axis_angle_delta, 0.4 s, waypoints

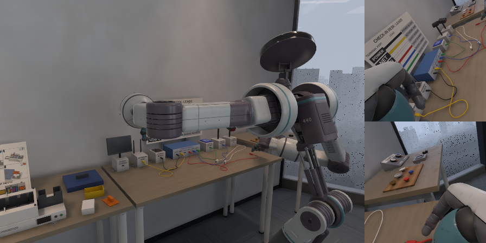R 571 -432 865, 77 -6 -64, -10 -99 -4, 12, tips 22 34 153, 23 78 155, 8 54 92. L 595 493 1086, 14 -10 -98, -60 78 -17, 9, tips 24 -38 133, 26 -80 135, 9 -54 93. Base. Camera -558 1058 1425, 81 -56 -18, -57 -82 0

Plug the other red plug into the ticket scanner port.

right position: 2.1 -1.4 -1.0; gripper: 0.9; thumb: 0.0 0.3 0.0; index: 0.0 0.1 0.0; middle: 0.0 0.0 0.1
left position: 0.0 0.1 0.0; rotation: -0.95 0.20 -0.26 0.4; thumb: 0.0 0.1 0.0; index: -0.1 0.0 0.0; middle: 0.0 0.0 0.0
base: 0.0 0.0 0.0
